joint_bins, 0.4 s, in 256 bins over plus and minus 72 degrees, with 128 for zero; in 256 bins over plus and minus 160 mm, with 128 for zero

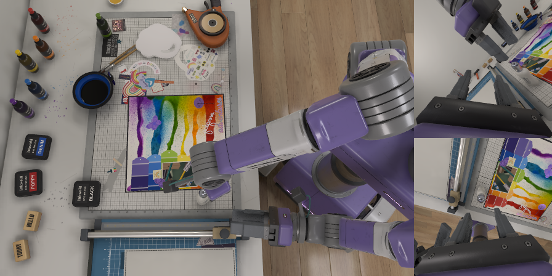R joints -37 47 -67 100 29 54 161, 462 -267 956, -1 0 -100, -28 -96 0, 50. L joints -27 57 -7 121 153 69 -66, 484 -161 971, 62 -77 -10, -46 -26 -85, 52. Torso joints 216. Camera 572 -166 1826, -21 -21 -96, -70 71 0

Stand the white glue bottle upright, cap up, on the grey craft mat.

122 125 123 132 127 129 128 136 128 128 128 128 128 128 128 142 128
